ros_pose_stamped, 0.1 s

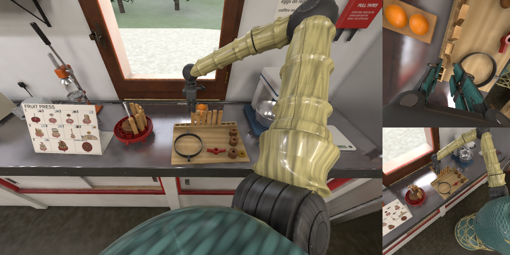R 677 -526 188, 0 -1 -100, -79 61 -1, 28. Base. Head -40 45. Camera 113 -54 752, 54 -45 -71, -64 -77 0
pose: {position: {x: 0.6767, y: -0.5265, z: 0.1883}, orientation: {x: 0.442, y: -0.897, z: 0.005, w: 0.004}}
gripper: {position: 0.0280}
base: {forward: 0.0000, left: 0.0000, turn_left: 0.000}
head: {pan: -0.698, tilt: 0.785}

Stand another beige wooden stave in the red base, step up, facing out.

pose: {position: {x: 0.6769, y: -0.5272, z: 0.1807}, orientation: {x: 0.442, y: -0.897, z: 0.005, w: 0.004}}
head: {pan: -0.696, tilt: 0.785}
